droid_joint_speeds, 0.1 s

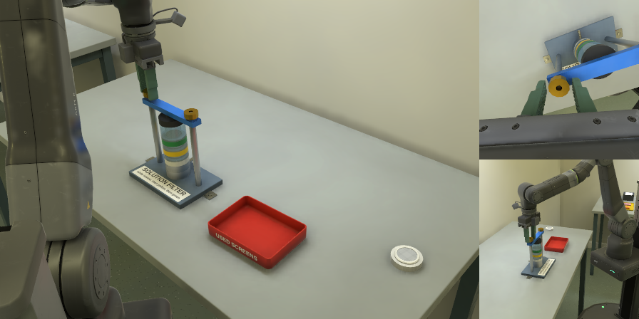R joints 6 33 73 0 74 -118, 577 -119 202, 0 0 -100, -93 -38 1, 37. Torso joints 457. Camera -444 -193 668, 83 -10 -55, -14 -99 -4

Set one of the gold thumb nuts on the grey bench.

[0.00, 0.01, -0.01, 0.01, 0.01, 2.22, 0.66, 0.000]
